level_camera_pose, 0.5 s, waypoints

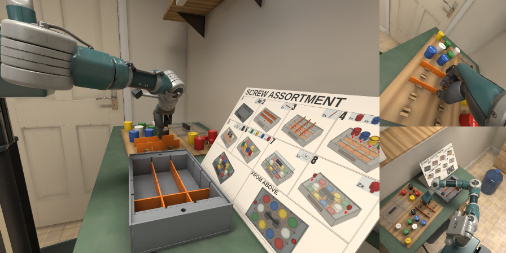R -113 206 679, -3 100 4, -35 -5 94, 3, tips 15 33 124, 16 60 125, 6 43 74, -10 40 66, -21 39 59. Base. Camera 1162, 1 25 97, 100 -3 0
R472552420497600504465495594003t500500500i500500500m500500500r500500500l500500500 B500500500

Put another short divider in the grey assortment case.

R471561420498600505466494594004r500500499
